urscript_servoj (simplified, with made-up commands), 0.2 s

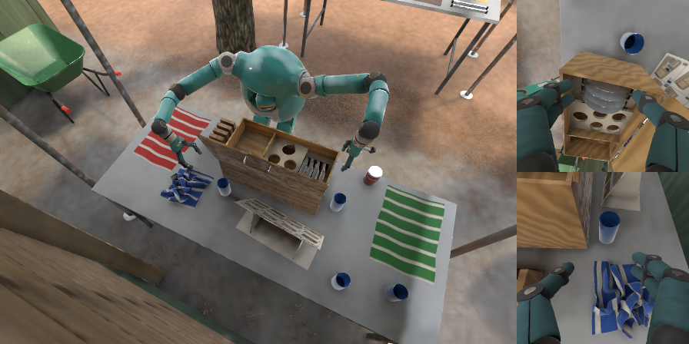R joints 75 58 -35 74 108 -81 22, 596 -183 196, 4 68 -73, 100 3 9, 84, tips 0 -51 146, 12 50 147, -12 50 147. L joints 58 121 -36 89 -54 94 8, 372 525 328, -1 -16 -99, 99 16 -3, 86, tips 0 52 146, 12 -51 147, -12 -51 146. Torso joints 427. Base. Camera 1118 476 1382, -43 -23 -87, -42 91 -3
right: servoj([1.3042, 1.0121, -0.6109, 1.3000, 1.8803, -1.4124, 0.3923])
right: rq_move(86)
right: set_thumb([0.000, -0.051, 0.146])
right: set_index([0.012, 0.050, 0.147])
right: set_middle([-0.012, 0.050, 0.147])
left: servoj([1.0065, 2.1068, -0.6302, 1.5596, -0.9380, 1.6398, 0.1480])
left: rq_move(82)
left: set_thumb([0.000, 0.052, 0.146])
left: set_index([0.012, -0.051, 0.147])
left: set_middle([-0.012, -0.051, 0.146])
set_torso([0.427])
set_base([0.000, 0.000, 0.0000])

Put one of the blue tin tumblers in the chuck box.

right: servoj([1.3343, 0.9221, -0.6441, 1.2279, 1.8461, -1.3878, 0.4136])
right: rq_move(85)
right: set_thumb([0.000, -0.051, 0.145])
left: servoj([1.0065, 2.1069, -0.6312, 1.5592, -0.9370, 1.6393, 0.1473])
left: rq_move(81)
set_base([0.000, 0.000, -0.0001])
